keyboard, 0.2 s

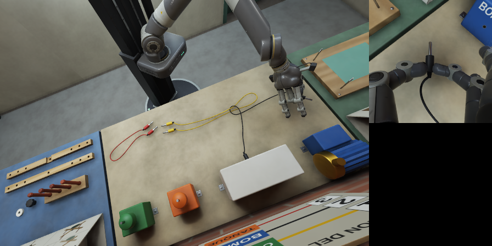R 401 701 396, 59 72 -37, -47 -7 -88, 8, tips 0 -18 158, 30 94 176, 0 13 161, -30 94 176. Base. Camera 761, -15 91 39, 99 16 0

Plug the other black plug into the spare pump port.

> d1 s15 i1 e8 x8
